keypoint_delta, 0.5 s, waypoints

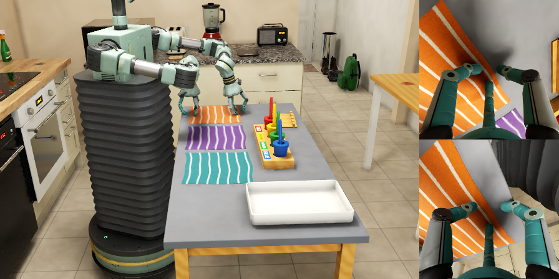R -111 724 1965, 0 100 0, -52 0 86, 50, tips 0 -33 147, 29 16 146, -29 16 147. L 120 721 1962, 26 96 0, 96 -26 1, 32, tips 0 24 146, 21 -12 147, -21 -12 147. Base. Camera 739, -1 41 91, 100 3 0

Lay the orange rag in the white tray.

R503502500501501496496501504t500498500i500500500m497501501 L500503500467510500529493500t500482492i477514487m523513487 B500500500
